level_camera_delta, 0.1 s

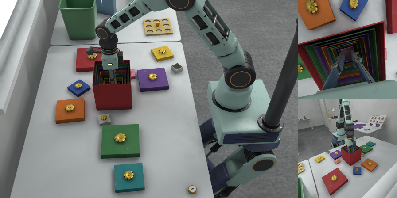R -156 979 1056, 0 100 0, -8 0 100, 26. Base. Camera 1857, 0 71 70, 100 0 0

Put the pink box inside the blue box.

R500509499500500500501 B500500500
